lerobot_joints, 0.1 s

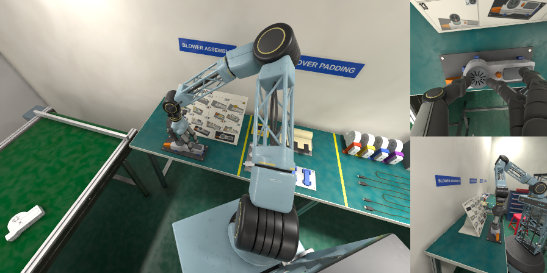R joints 33 58 58 114 113 -52 18, 648 107 905, 0 0 -100, -71 -70 0, 31, tips 0 -28 176, 30 94 176, 0 27 178, -30 94 176. Torso joints 568. Camera 11 178 1714, 59 -21 -78, -33 -94 0
{"j1.pos": 33.0, "j2.pos": 57.9, "j3.pos": 58.3, "j4.pos": 113.6, "j5.pos": 113.3, "j6.pos": -51.5, "j7.pos": 18.4, "grip.pos": 20, "thumb_x.pos": 0.0, "thumb_y.pos": -27.7, "thumb_z.pos": 176.0, "index_x.pos": 30.3, "index_y.pos": 93.9, "index_z.pos": 176.0, "middle_x.pos": 0.0, "middle_y.pos": 26.5, "middle_z.pos": 178.3, "ring_x.pos": -30.3, "ring_y.pos": 94.0, "ring_z.pos": 176.0, "t1.pos": 568.5}

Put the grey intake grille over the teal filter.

{"j1.pos": 31.2, "j2.pos": 55.3, "j3.pos": 54.9, "j4.pos": 113.9, "j5.pos": 115.8, "j6.pos": -47.8, "j7.pos": 39.8, "grip.pos": 11, "thumb_x.pos": 0.0, "thumb_y.pos": -10.4, "thumb_z.pos": 170.0, "index_x.pos": 30.3, "index_y.pos": 94.0, "index_z.pos": 175.9, "middle_x.pos": 0.0, "middle_y.pos": -1.0, "middle_z.pos": 167.5, "ring_x.pos": -30.3, "ring_y.pos": 94.1, "ring_z.pos": 175.9, "t1.pos": 568.3}
